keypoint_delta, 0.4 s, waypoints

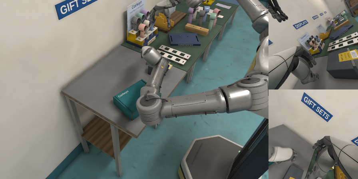R 146 586 1095, 0 100 0, -83 0 56, 92, tips 10 -3 134, 24 105 135, 7 105 135, -11 106 131. L 81 810 1052, -10 94 33, 6 33 -94, 29, tips 15 -29 135, 25 -73 135, 7 -73 136, -12 -75 131. Base. Camera 963, 0 71 70, 100 0 0

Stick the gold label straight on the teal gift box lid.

R500500500497500502504500497t501500500m500500500r500499501 L552506487475495517450479515t500501500i500500500m500500500r500499500 B500500500
